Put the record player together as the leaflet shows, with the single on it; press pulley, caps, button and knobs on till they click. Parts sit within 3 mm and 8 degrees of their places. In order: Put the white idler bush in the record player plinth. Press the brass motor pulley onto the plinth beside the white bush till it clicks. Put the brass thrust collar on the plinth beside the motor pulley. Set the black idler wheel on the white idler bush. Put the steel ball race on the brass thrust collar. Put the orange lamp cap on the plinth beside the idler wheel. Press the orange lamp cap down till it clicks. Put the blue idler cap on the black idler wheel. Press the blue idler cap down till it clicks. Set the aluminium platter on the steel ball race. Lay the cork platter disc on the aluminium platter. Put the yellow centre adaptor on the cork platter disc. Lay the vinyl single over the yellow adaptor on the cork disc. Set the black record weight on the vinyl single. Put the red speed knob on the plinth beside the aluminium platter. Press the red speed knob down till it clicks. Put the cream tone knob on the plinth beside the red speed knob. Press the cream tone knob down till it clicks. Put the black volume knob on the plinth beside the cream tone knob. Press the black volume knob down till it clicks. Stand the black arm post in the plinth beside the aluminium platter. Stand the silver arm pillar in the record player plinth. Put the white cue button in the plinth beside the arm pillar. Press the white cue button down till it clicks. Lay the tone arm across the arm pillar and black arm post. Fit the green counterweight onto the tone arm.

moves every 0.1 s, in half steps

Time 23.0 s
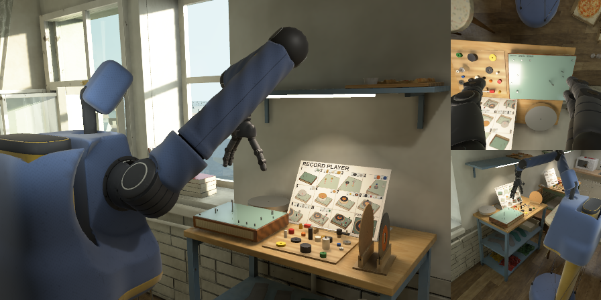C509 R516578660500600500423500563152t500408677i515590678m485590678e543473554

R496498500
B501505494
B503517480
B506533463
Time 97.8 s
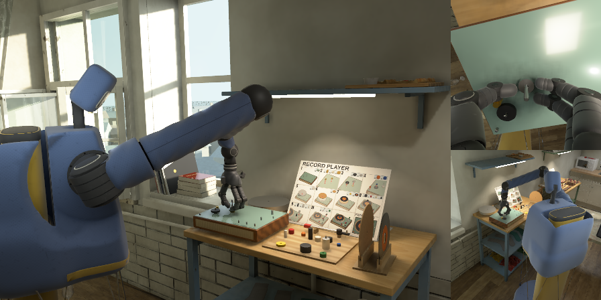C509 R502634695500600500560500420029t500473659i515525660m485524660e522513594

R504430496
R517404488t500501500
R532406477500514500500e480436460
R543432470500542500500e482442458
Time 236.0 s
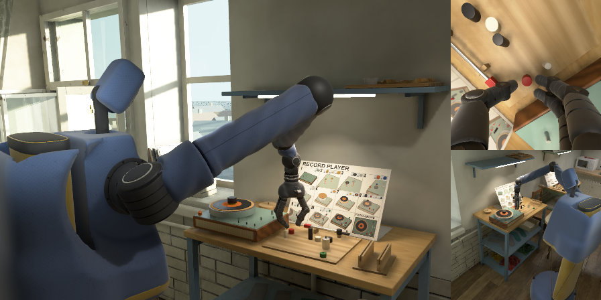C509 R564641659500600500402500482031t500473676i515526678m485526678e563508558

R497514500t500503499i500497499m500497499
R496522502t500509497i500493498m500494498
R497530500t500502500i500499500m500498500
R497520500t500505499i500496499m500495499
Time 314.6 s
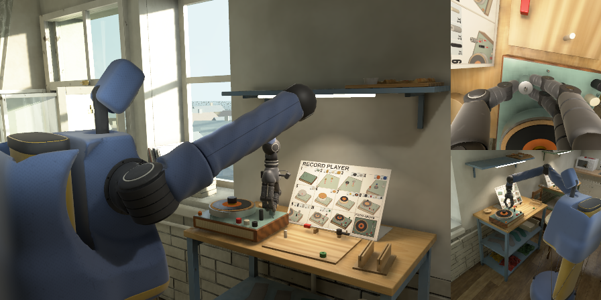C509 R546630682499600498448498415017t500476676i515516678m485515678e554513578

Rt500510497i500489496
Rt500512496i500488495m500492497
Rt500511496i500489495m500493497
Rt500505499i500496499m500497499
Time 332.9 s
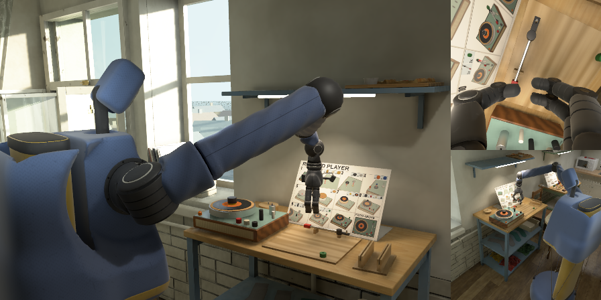C509 R588629652499600500460500408018t500479659i515519660m485519660e567509549

R577522475500554497500e522542489
R563532479500540497500
R540542486498522499500
R517542495
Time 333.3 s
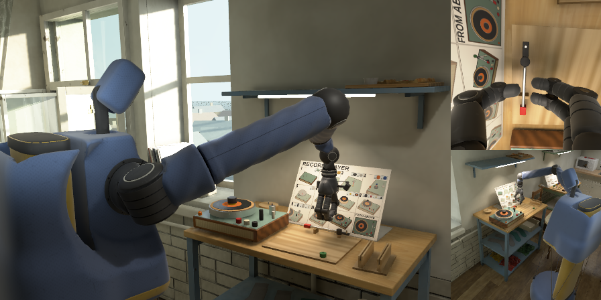C509 R600637649499600500439499421018t500479659i515519660m485519660e571517547

R503528500501502498500
R497508500501500498500
hold
hold
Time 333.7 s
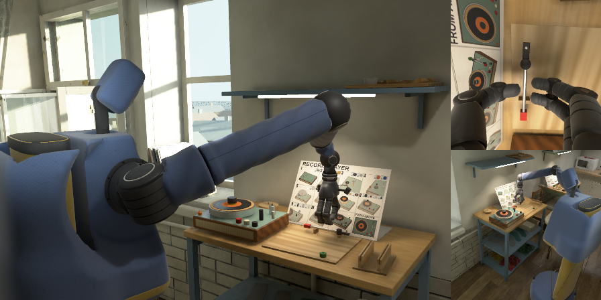C509 R600639648500600500439500421018t500479659i515519660m485519660e572519547

R499520502500498500500
R499544502500496500500
R499552502
R497540500
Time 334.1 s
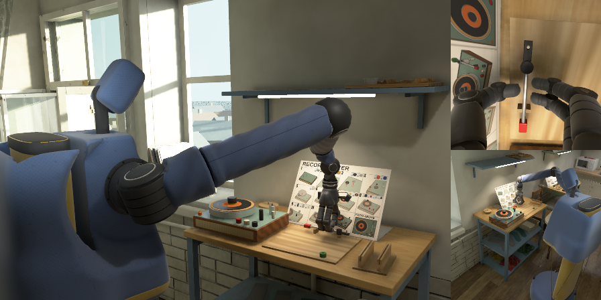C509 R600648649499600500440499420018t500479659i515519660m485519660e573524548

R496520499
hold
hold
hold
Rt500505500i500496500m500496500
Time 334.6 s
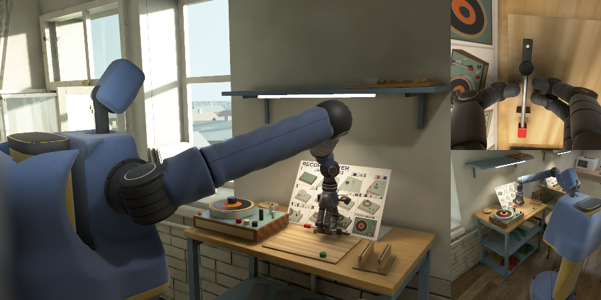C509 R600649649500600500440500420018t500479659i515519660m485519660e573525548

Ri500495500m500495500
Rt500505500i500495500m500495500
Rt500504500i500495500m500495500
Rt500504500i500495500m500495500
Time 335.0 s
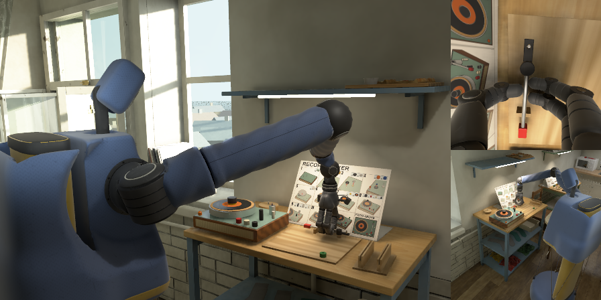C509 R600650649500600500440500420007t500484659i515514660m485514660e573525548

Rt500499500i500498500m500495500
Rt500501498i500499499m500499499
Rt500504496i500496497m500497497
Rt500509494i500494496m500495496
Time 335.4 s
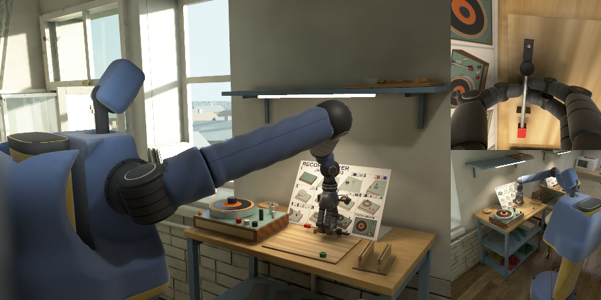C509 R600650649500600500440500420005t500484658i515512660m485512660e573525548

hold
Rt500508496i500493497m500494497
R497494500
R497490500
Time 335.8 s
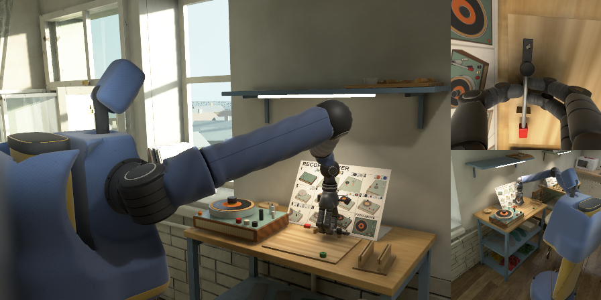C509 R600650649500600500440500420003t500486657i515511659m485512659e573525548

R497486500
R497484500
R497480500
R497474500
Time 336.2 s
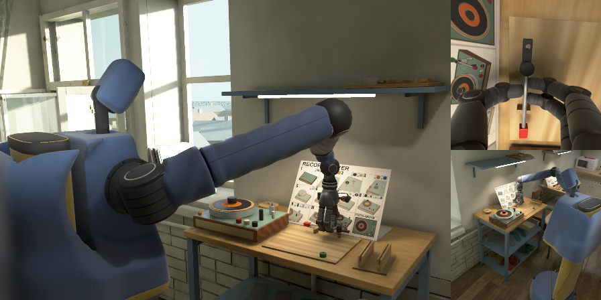C509 R600647649500600500440500420003t500486657i515511660m485512659e573524548

R497458500e492478504
R494440501
R480418509498496499500
R462408515500488500500
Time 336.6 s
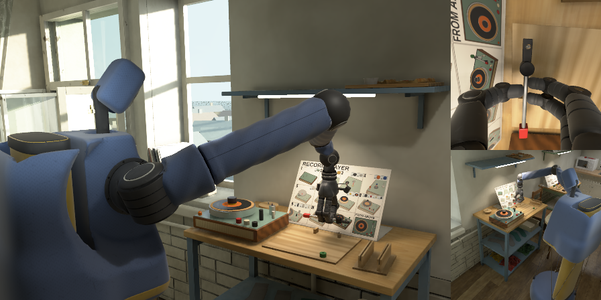C509 R599636649500600500441500419003t500486657i515511660m485512659e571517547

R447424521500466500500
R440452521500444500500
R429476527498432499500e473466530
R421488531498430499500e472470534
